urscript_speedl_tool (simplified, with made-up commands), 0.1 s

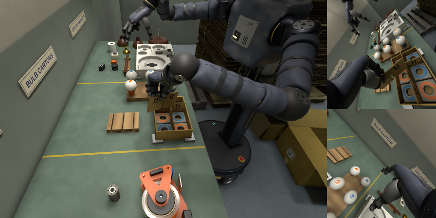R -103 312 825, 0 100 0, -94 0 -35, 96, tips 15 -12 123, 23 106 124, 6 106 125, -10 41 66, -21 39 60. L 3 403 513, -17 98 4, 36 10 -93, 0, tips 16 -39 124, 20 -52 126, 5 -51 124, -12 -47 122, -28 -49 109. Camera 574, 2 67 74, 100 -4 0

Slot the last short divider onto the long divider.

right: speedl(in_tool([0.000, 0.000, 0.000, 0.00, 0.00, 0.00]), a=5)
right: rq_move(0)
right: set_thumb([0.000, 0.000, 0.000])
right: set_index([0.000, 0.000, 0.000])
right: set_middle([0.000, 0.000, 0.000])
right: set_ring([0.000, 0.000, 0.000])
right: set_little([0.000, 0.000, 0.000])
left: speedl(in_tool([0.071, 0.019, -0.017, 0.04, -0.09, 1.12]), a=5)
left: rq_move(255)
left: set_thumb([0.000, 0.000, 0.000])
left: set_index([0.000, 0.000, 0.000])
left: set_middle([0.000, 0.000, 0.000])
left: set_ring([0.000, 0.000, 0.000])
left: set_little([0.000, 0.000, 0.000])
